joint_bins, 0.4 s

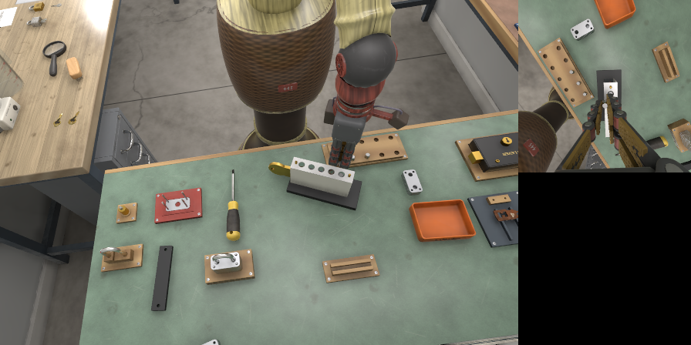R joints -6 19 24 103 0 33 123, 550 54 140, -1 0 -100, 89 -46 -1, 9. Torso joints 347. Base. Camera 902 -130 753, -50 0 -87, 15 98 -9

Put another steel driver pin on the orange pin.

134 131 129 125 127 127 124 0 128 128 128 128
